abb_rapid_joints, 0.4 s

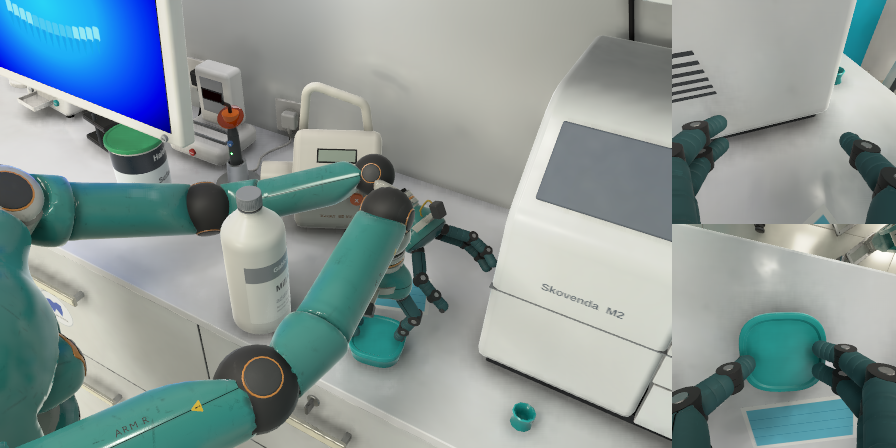R joints 111 10 -51 40 68 -100 -99, 602 75 49, -1 1 -100, -86 51 1, 52, tips 0 -35 145, 12 34 147, -12 34 147. L joints 81 36 -16 57 83 -62 36, 761 112 79, 47 -73 -50, -87 -49 -11, 104, tips 0 61 146, 12 -60 147, -12 -60 147. Torso joints 389. Camera 381 -546 801, 18 75 -63, 97 -24 0
T_ROB_R: MoveAbsJ [111.5,10.3,-51.2,40.5,67.7,-99.6,-99.3], vmax, fine, tool0;
T_ROB_R: g_MoveTo 52.0;
T_ROB_R: Set_thumb [0.0,-35.3,145.2];
T_ROB_R: Set_index [11.5,33.8,146.7];
T_ROB_R: Set_middle [-11.5,33.8,146.7];
T_ROB_L: MoveAbsJ [80.9,36.1,-16.0,56.6,82.6,-61.8,35.5], vmax, fine, tool0;
T_ROB_L: g_MoveTo 104.1;
T_ROB_L: Set_thumb [0.0,61.2,145.7];
T_ROB_L: Set_index [11.5,-60.0,146.6];
T_ROB_L: Set_middle [-11.5,-60.0,147.0];
Set_torso [389.3];

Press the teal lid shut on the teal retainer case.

T_ROB_R: MoveAbsJ [110.8,9.9,-51.4,39.9,67.3,-98.7,-99.7], vmax, fine, tool0;
T_ROB_R: g_MoveTo 51.7;
T_ROB_R: Set_thumb [0.0,-35.0,145.4];
T_ROB_R: Set_index [11.5,34.0,146.9];
T_ROB_R: Set_middle [-11.5,34.0,146.9];
T_ROB_L: MoveAbsJ [81.0,36.0,-16.0,56.3,82.7,-61.8,35.3], vmax, fine, tool0;
T_ROB_L: g_MoveTo 104.4;
T_ROB_L: Set_thumb [0.0,61.4,145.6];
T_ROB_L: Set_index [11.5,-59.6,146.4];
T_ROB_L: Set_middle [-11.5,-59.7,147.0];
